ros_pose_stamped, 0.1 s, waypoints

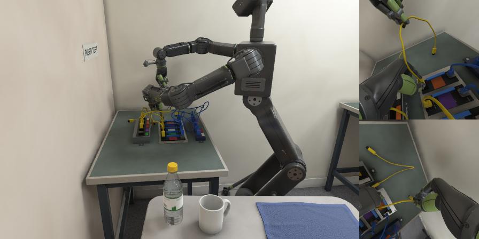R 547 -110 198, -48 14 -87, 63 -63 -45, 0, tips 15 40 125, 23 49 125, 6 52 125, -10 43 56, -22 42 51. L 527 7 62, -23 -17 -96, -44 90 -5, 1, tips 16 -36 124, 16 -57 125, 7 -45 63, -10 -43 56, -22 -42 51. Base. Camera 13 1293 553, 28 -89 -35, -96 -30 -1
right_pose: {position: {x: 0.5475, y: -0.1102, z: 0.1975}, orientation: {x: -0.882, y: -0.396, z: 0.197, w: 0.166}}
right_gripper: {position: 0.0000}
right_thumb: {thumb_x: 0.0149, thumb_y: 0.0396, thumb_z: 0.1253}
right_index: {index_x: 0.0235, index_y: 0.0487, index_z: 0.1252}
right_middle: {middle_x: 0.0064, middle_y: 0.0522, middle_z: 0.1250}
right_ring: {ring_x: -0.0100, ring_y: 0.0428, ring_z: 0.0559}
right_little: {little_x: -0.0218, little_y: 0.0417, little_z: 0.0510}
left_pose: {position: {x: 0.5275, y: 0.0074, z: 0.0623}, orientation: {x: 0.217, y: -0.965, z: 0.058, w: 0.134}}
left_gripper: {position: 0.0008}
left_thumb: {thumb_x: 0.0156, thumb_y: -0.0356, thumb_z: 0.1241}
left_index: {index_x: 0.0159, index_y: -0.0574, index_z: 0.1250}
left_middle: {middle_x: 0.0066, middle_y: -0.0455, middle_z: 0.0629}
left_ring: {ring_x: -0.0101, ring_y: -0.0429, ring_z: 0.0556}
left_little: {little_x: -0.0217, little_y: -0.0420, little_z: 0.0505}
base: {forward: 0.0000, left: 0.0000, turn_left: 0.000}

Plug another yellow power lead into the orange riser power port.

right_pose: {position: {x: 0.5476, y: -0.1105, z: 0.1973}, orientation: {x: -0.881, y: -0.396, z: 0.195, w: 0.172}}
right_thumb: {thumb_x: 0.0161, thumb_y: 0.0553, thumb_z: 0.1198}
right_index: {index_x: 0.0220, index_y: 0.0436, index_z: 0.1231}
right_middle: {middle_x: 0.0062, middle_y: 0.0474, middle_z: 0.1230}
right_ring: {ring_x: -0.0101, ring_y: 0.0431, ring_z: 0.0557}
right_little: {little_x: -0.0214, little_y: 0.0417, little_z: 0.0510}
left_pose: {position: {x: 0.5265, y: 0.0080, z: 0.0567}, orientation: {x: 0.217, y: -0.965, z: 0.056, w: 0.135}}
left_gripper: {position: 0.0001}
left_thumb: {thumb_x: 0.0163, thumb_y: -0.0462, thumb_z: 0.1210}
left_index: {index_x: 0.0177, index_y: -0.0476, index_z: 0.1217}
left_middle: {middle_x: 0.0065, middle_y: -0.0441, middle_z: 0.0636}
left_ring: {ring_x: -0.0102, ring_y: -0.0432, ring_z: 0.0554}
left_little: {little_x: -0.0212, little_y: -0.0414, little_z: 0.0509}
